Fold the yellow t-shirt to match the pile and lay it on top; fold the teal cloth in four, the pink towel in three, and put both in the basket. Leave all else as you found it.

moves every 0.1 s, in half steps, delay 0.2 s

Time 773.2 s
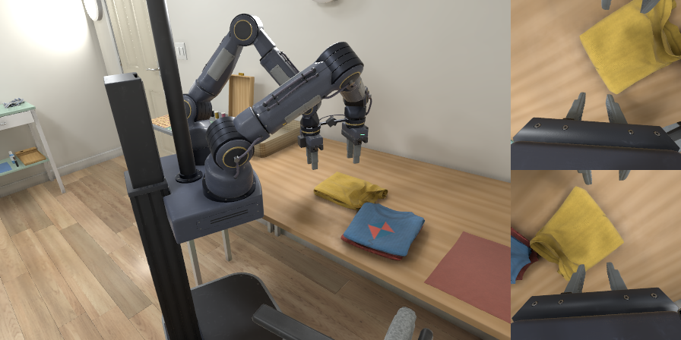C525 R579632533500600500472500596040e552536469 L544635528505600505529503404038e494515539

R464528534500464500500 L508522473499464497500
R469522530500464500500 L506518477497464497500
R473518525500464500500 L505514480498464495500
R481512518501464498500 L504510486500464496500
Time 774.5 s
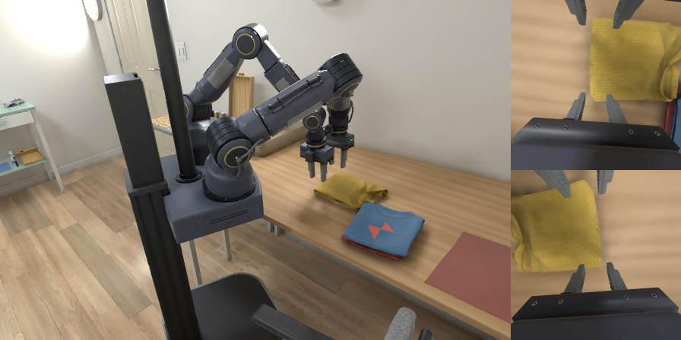C525 R569641543500600500429500570040e554543477 L547642519506600506571500430038e496522526

R499534497 L503532497
R499534497 L503534497
R499532497 L501532498
R498526499 L498526499501500498497
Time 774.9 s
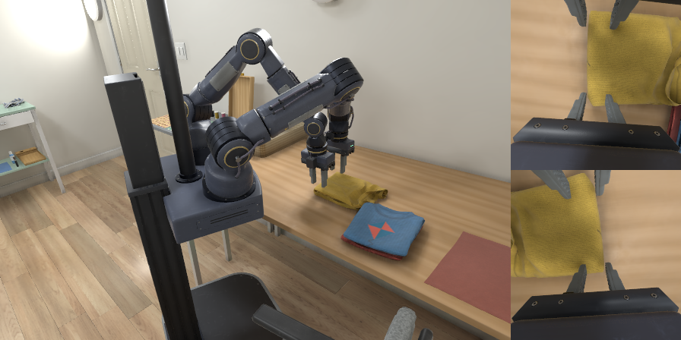C525 R569649542500600500429500570035e556547478 L548649519506600506571500430035e500527524

R497520501500500500497 L497520501
R496516500 L497516501
R498514499 L500516500
R498512499 L498512499
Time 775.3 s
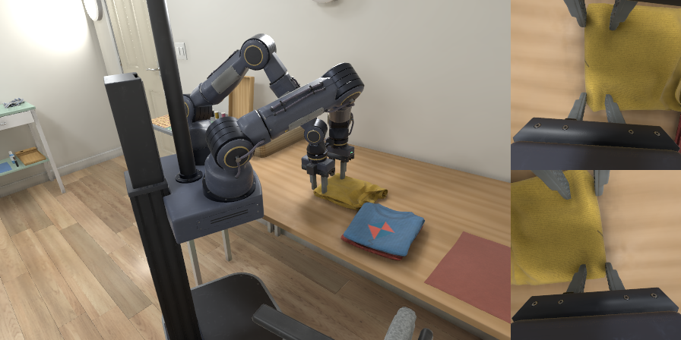C525 R569654542500600500429500570035e557550479 L548654518506600507571500430032e502530523

R497508501 L497508501
R497506501
hold
hold
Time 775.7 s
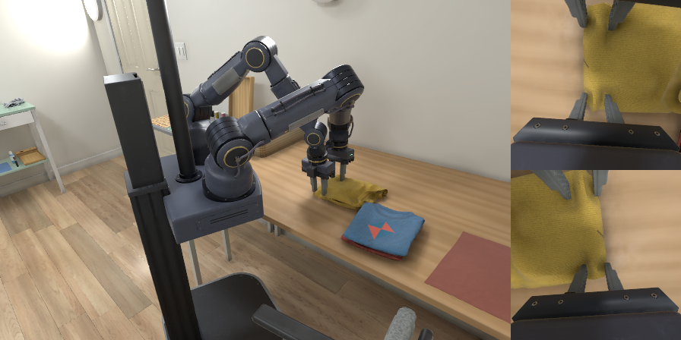C525 R569655542500600500429500571032e557551480 L548655518507600506571500430032e503531523

R498502499500500500495 L497504501500500500495
hold
hold
hold
hold
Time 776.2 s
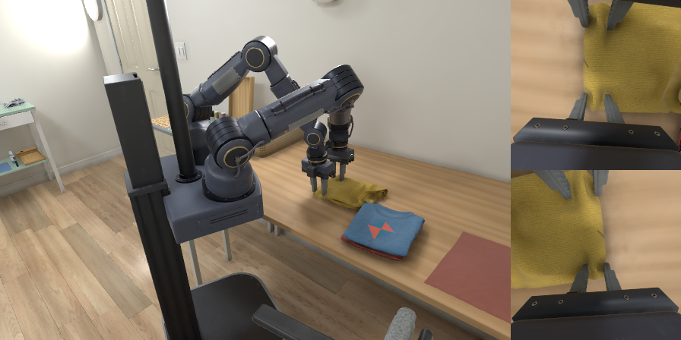C525 R569655542500600499429501571028e557551480 L548655518507600506571499430032e503531523

hold
R496502500502500501494 L497504503501500503494
hold
hold
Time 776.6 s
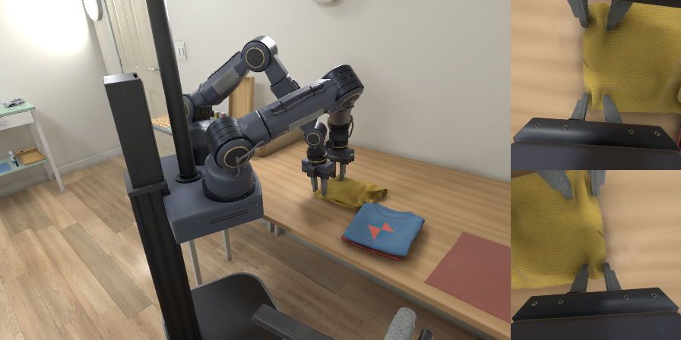C525 R569655542500600500429500571022e557551480 L548655518507600506571499430023e503531523

hold
R496504500500498500495 L495504502502500501495
hold
hold
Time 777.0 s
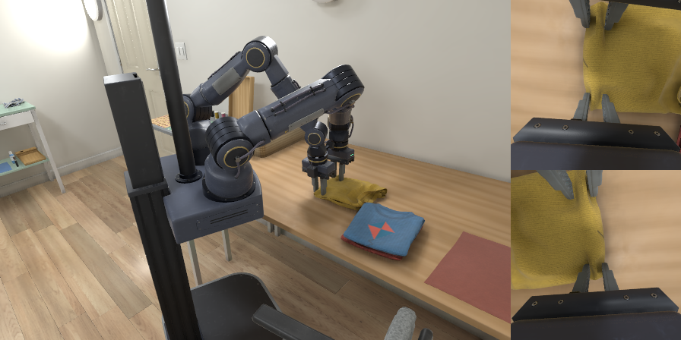C525 R569655542500600500429500570018e557551480 L549655518506600506571500430018e503531523

hold
R497502501500500500494 L497504503500500500493
hold
L497506503502500501493
L497506503502500501493
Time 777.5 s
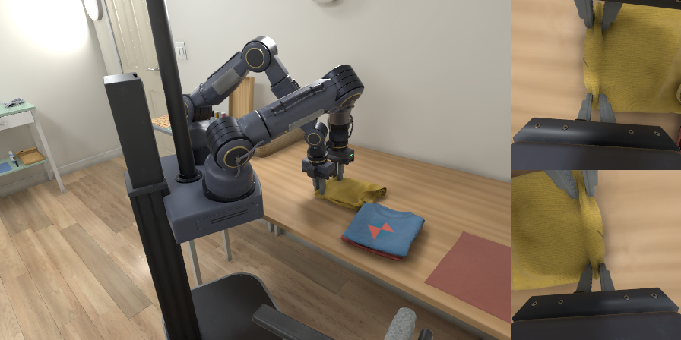C525 R569655542501600500429500570013e557551480 L548655518507600506571499430013e503531523

R497502501500500500494
R497502501500500500494
hold
hold
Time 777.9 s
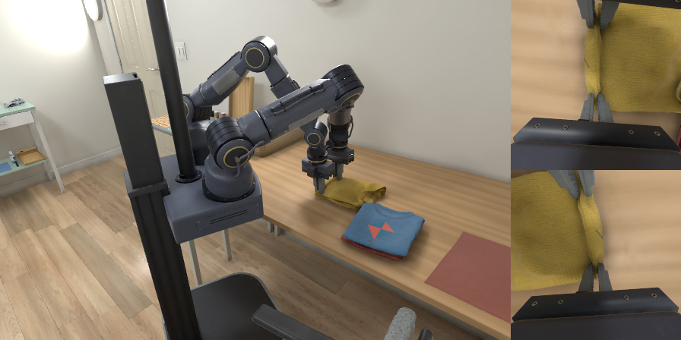C525 R569655542501600500429500570008e557551480 L548655518507600506571500430008e502531523

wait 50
R498498499 L497502503
R498490499 L497492503
R499478497 L497480501
R500462496e499484484 L501464498
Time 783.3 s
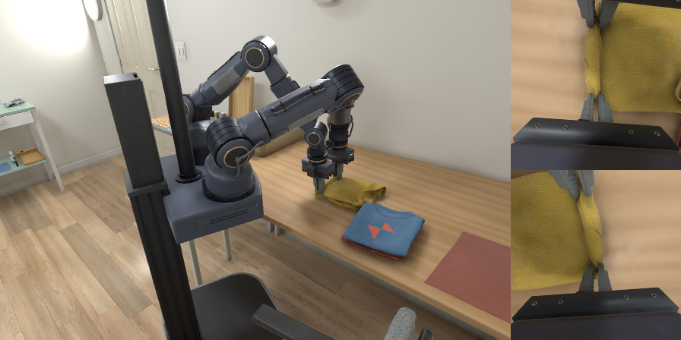C525 R569654542500600500429500570007e557550479 L548654518506600506571500430007e502531523

R502454496 L502456496
R502452496 L502452496
R502458496 L501458498
R501468498 L501468498
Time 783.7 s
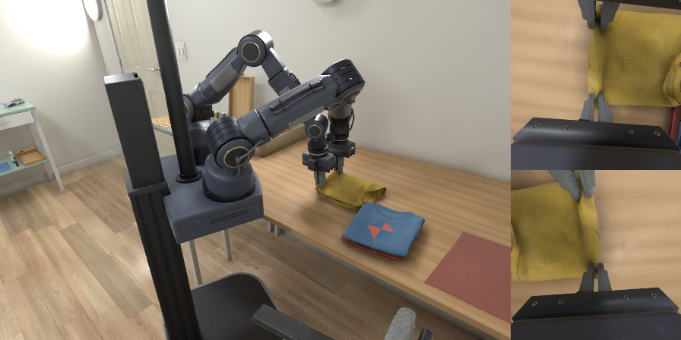C525 R570647541501600500429500570007e556547477 L549647518506600507571500430007e499527523

R500480500 L501480498
hold
hold
hold
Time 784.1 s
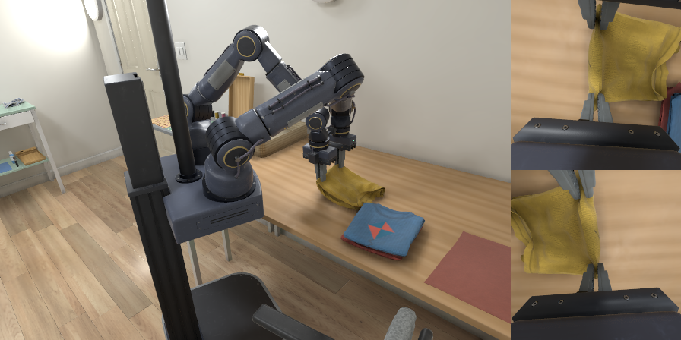C525 R570641541500600500429500570007e555543475 L550641517506600507571500430007e496523524

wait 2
Le511500529
Le519500553
L497498501e521502558
Le520506558
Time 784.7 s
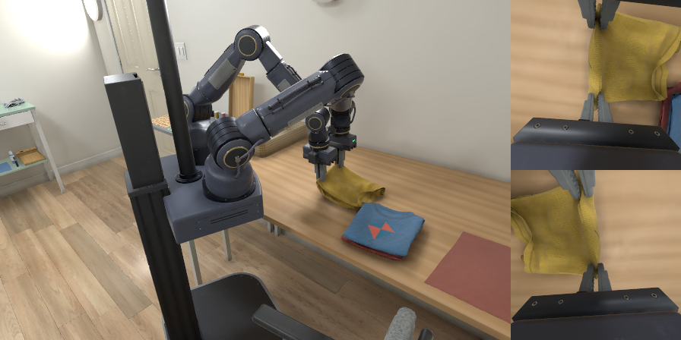C525 R570641541500600500429500570007e555543475 L549642517506600507571500430007e498523530

Le520510558
Le521514558
Le521516558
Le521522560
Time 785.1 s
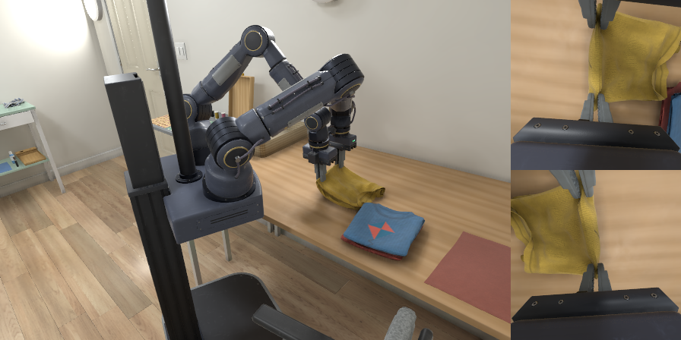C525 R570641541500600500429500570007e555543475 L549641517506600507571500430007e501524539

L497500501e521526560
L497500501499500502500e520532562
Le520534558
Re508514493 Le513526539
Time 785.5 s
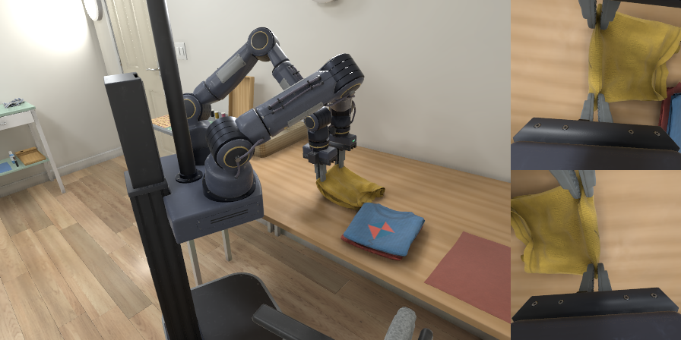C525 R570641541500600500429500570007e555543475 L549641517506600507571500430007e505528551

Re513524486
Re514528484
R500488496500502500500 L499488497500502500500
R506472492500504500500 L503472495500504500500
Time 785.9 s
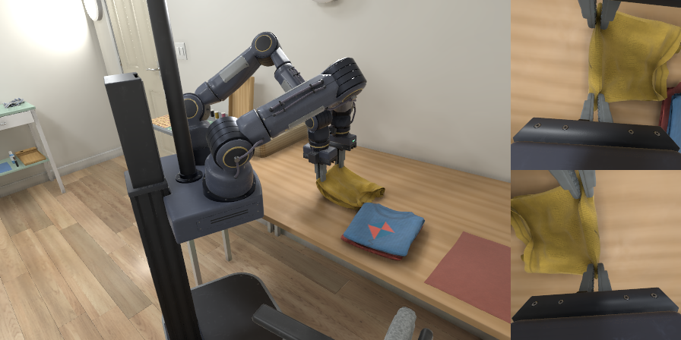C525 R570641541500600500429500570007e556545473 L549642517506600506571501430007e508532559

R513448486500506500500 L507450490501506498500
R518430480500506500500 L510430487500506500500
R523420475500506500500 L514420484500506500500
R523420473500506500500e490472469 L514420484500508500500e486482507
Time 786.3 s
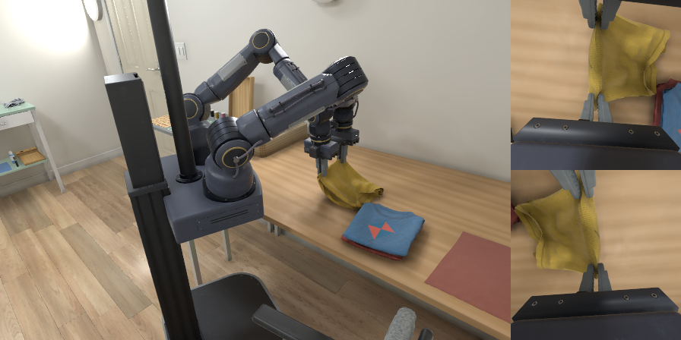C525 R573634539500600500431500572007e556544470 L551634516506600507569500428007e506530559

R523424473500512500500 L514424484500512500500
R526430472500518500500 L515428487500516500500
R527432471499522502500 L514430484500520500500
R526434468499522502500 L513436486500522500500
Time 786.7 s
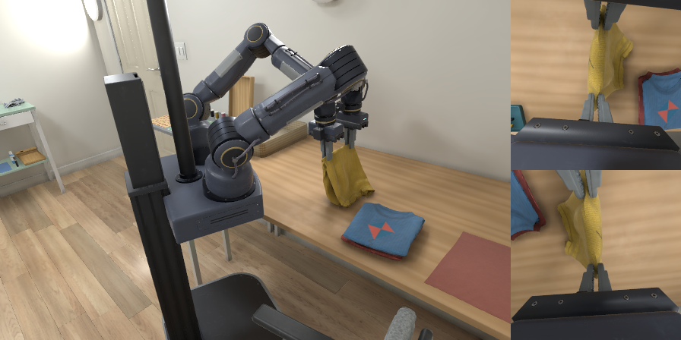C525 R578617533500600501437500577007e553536462 L554617513506600506563500423007e503525561

R526438468498520499500 L514440489500522500500
R526444468498520499500 L510444492500522500500
R526448468500526500500 L510448493500526500500
R521454468500530500500 L509456495500528500500
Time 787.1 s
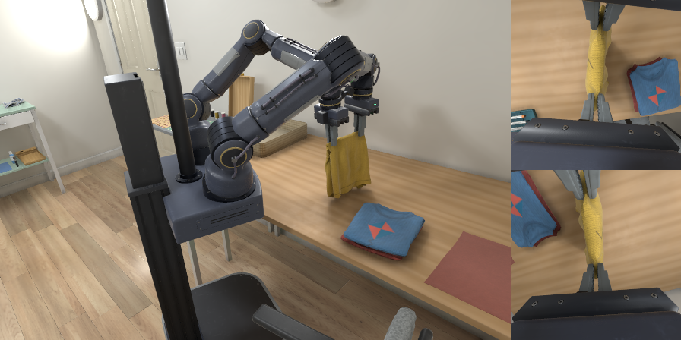C525 R584603526500600500450500586007e550530458 L558604510507600505550500414007e500522560

R520458467500530500500 L509458495500530500500
R518460466498532499500 L508460497500532500500e503504508
R516466466498532499500 L506466501500532500500e504506511
R516468466500530500500 L508470502500530500500
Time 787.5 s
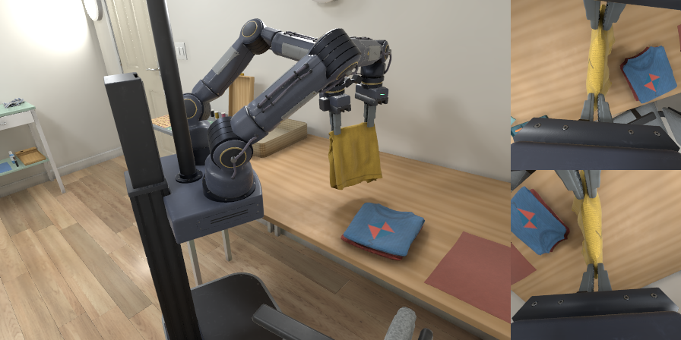C525 R590594519500600500469499595007e547526454 L560594508508600503530500405007e500522560

R514474465500530500500 L509474500500530500500
R512480466500532500500 L507480499500532500500
R512488466498532499500 L509488500499532497500
R511492461498530499500 L513492500499530497500
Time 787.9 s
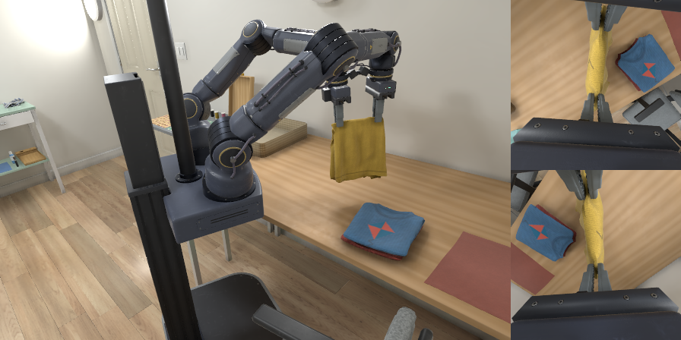C525 R593588511500600500492500600007e544523451 L562588508508600501508500400007e500522561

R510492460500528500500 L517494497500528500500
R509494456500530500500 L519494493500530500500
R510494454500530500500 L519496493500530500500
R507494457500530500500 L518496495500530500500
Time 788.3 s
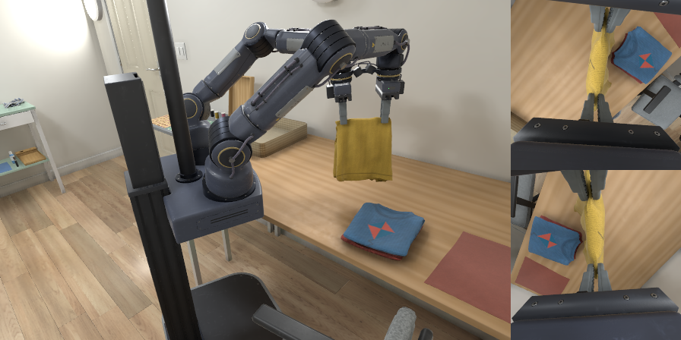C525 R596586502500600500515500599007e542521447 L566587508508600499485500401007e502524561

R505496460500530500500 L517496497500530500500
R504496467498530499500 L515496496501530498500
R501496474498530499500 L512496497501528498500
R499496482500528500500 L507498499500528500500
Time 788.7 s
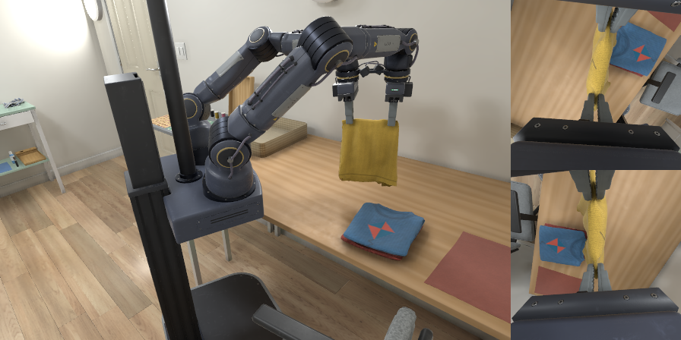C525 R598586492500600500539500592007e538519442 L571586506508600497461500408006e506529558

R498498490500520500500 L502498501500520500500
hold
hold
hold
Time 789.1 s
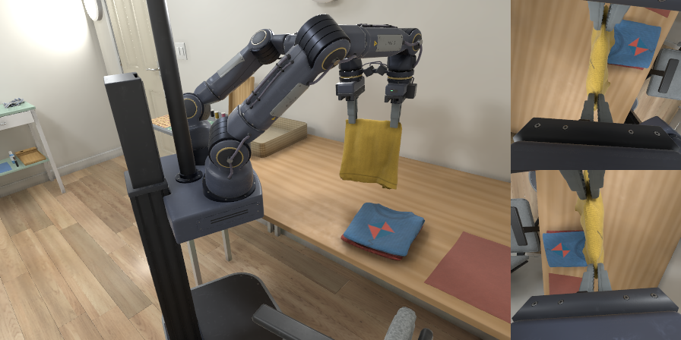C525 R599586490500600500552500585007e537518441 L572586506507600496448500415006e507530557

hold
hold
B504497497
B515489491
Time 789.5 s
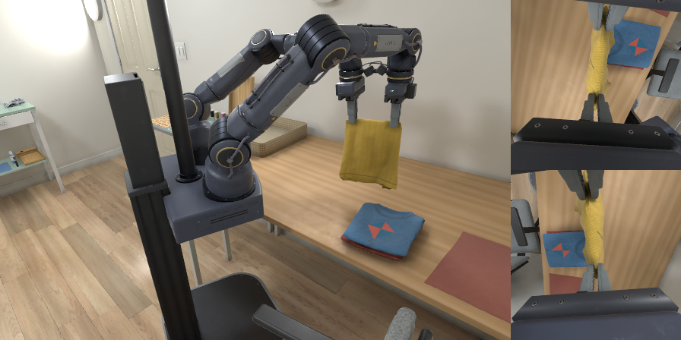C525 R599586490500600500552500585007e537518441 L572586506507600496448500414006e507530557

B526480484
L505502498499502502500 B532476480
R503502497 B529478482
L494496499 B518486488
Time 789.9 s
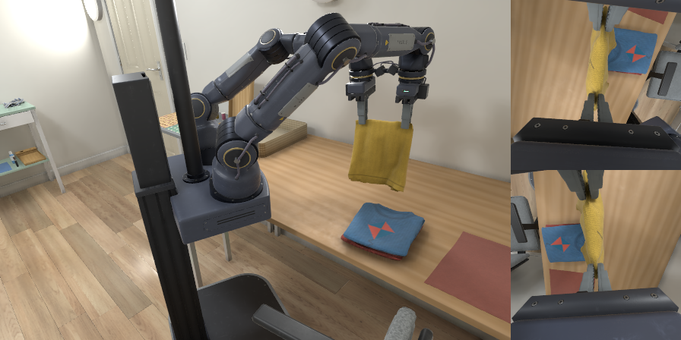C525 R610586481500600500556500583007e547518435 L585586498507600495444500417006e521530552

hold
hold
hold
hold
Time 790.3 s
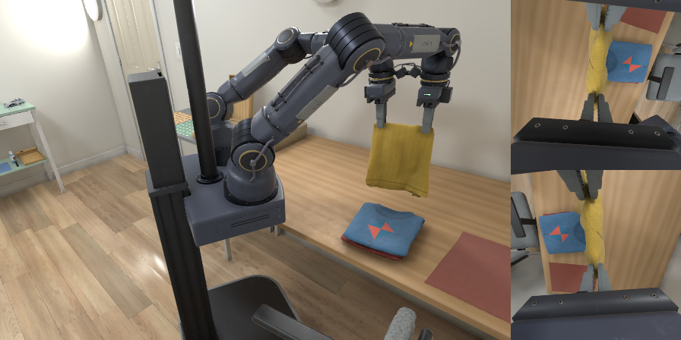C525 R615585476500600500557500582007e551518431 L589586493507600495442500418006e528530549

L503502499500500500500
hold
hold
hold
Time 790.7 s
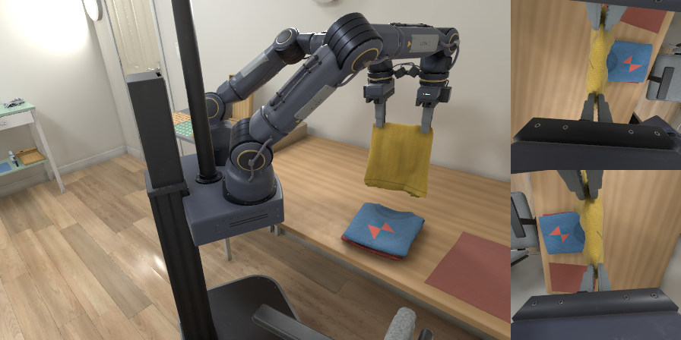C525 R615586476500600500557500582007e551518432 L590586493507600495442500418006e528530549

hold
hold
hold
hold
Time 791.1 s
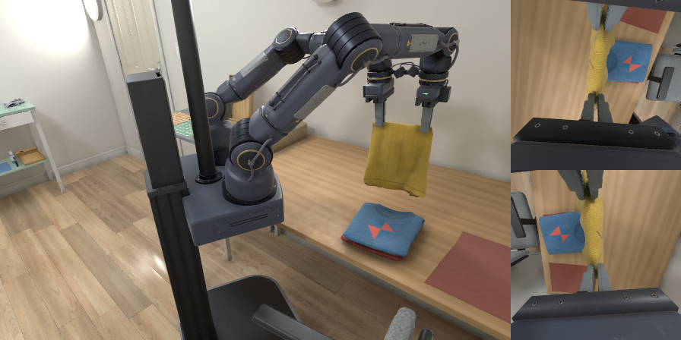C525 R615586476500600500557500582007e551518432 L590586494507600495442500418006e527530549

hold
hold
hold
hold
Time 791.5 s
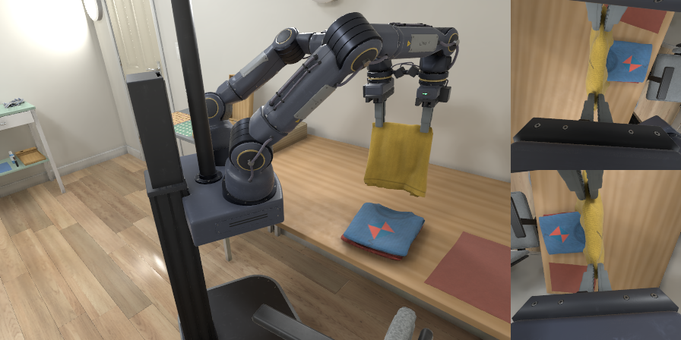C525 R615586476500600500557500582007e551518432 L590586494507600495442500418006e527530549

hold
hold
hold
hold
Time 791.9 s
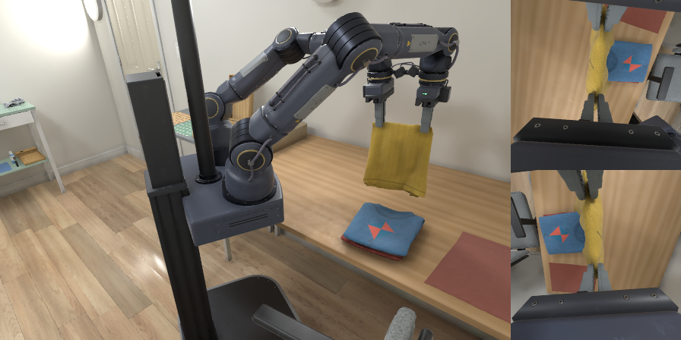C525 R615586476500600500557500582007e551518432 L590586494507600495442500418006e527530549

hold
hold
hold
hold
hold
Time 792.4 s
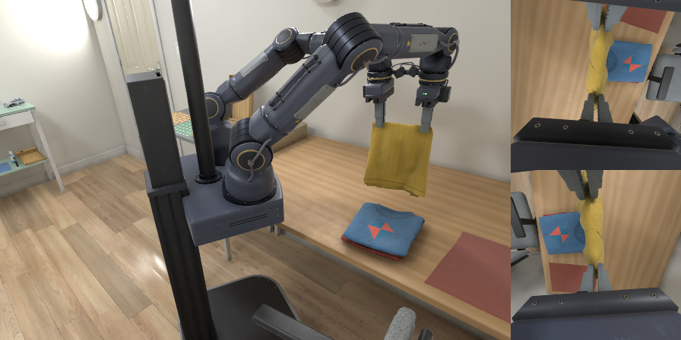C525 R615586476500600500557500582007e551518432 L590586494507600495442500418006e527530549

hold
R499502502 L499502502
R502508501 L502508501
R507516499 L506516501
R510522498 L508522502
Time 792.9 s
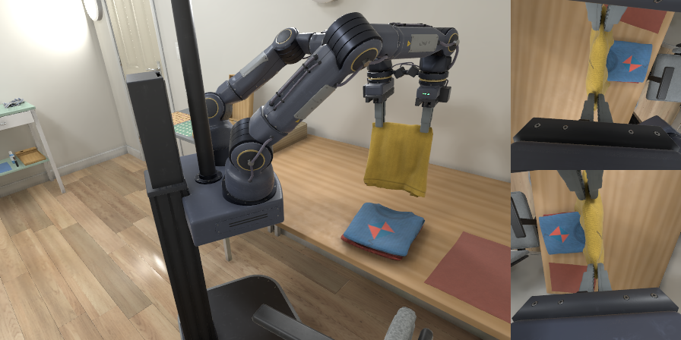C525 R615586476500600500557500582007e551518432 L590586494507600495442500418006e527530549

R510526498 L508526502
R509528500 L508528502
R507528499 L506528501
R504526500 L504526502
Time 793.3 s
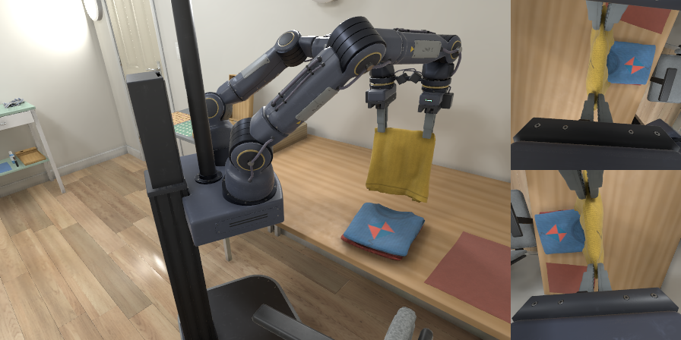C525 R618592476500600500557500582007e554521432 L592592493507600495442500418006e530533548

R500526500 L500526500
R498526499 L498526499
R496526498 L496526500
R496524500 L496524500
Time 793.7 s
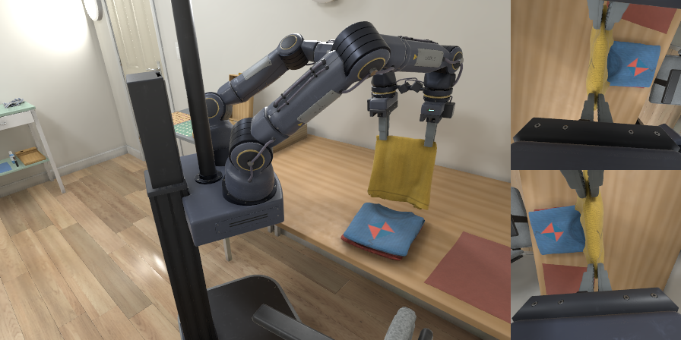C525 R619598475500600500557500582007e556523432 L593598493507600495442500418006e531536548

R494522499 L494522499
R495516497 L495518497
R493510492501500498500 L492512494501500498500
R490506489503500497500 L489506490
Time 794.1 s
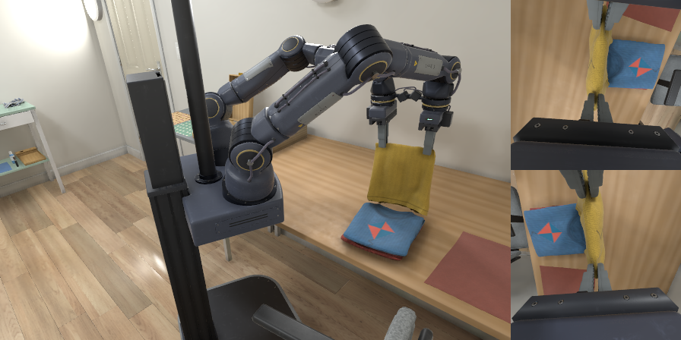C525 R619603475500600500557500582007e556524431 L593603493507600495442500418006e532537549

R487504485 L485502484503500497500
R483502483503500497500 L484502482
R481502478 L481502478503500497500
R480502476503500499500 L480502477
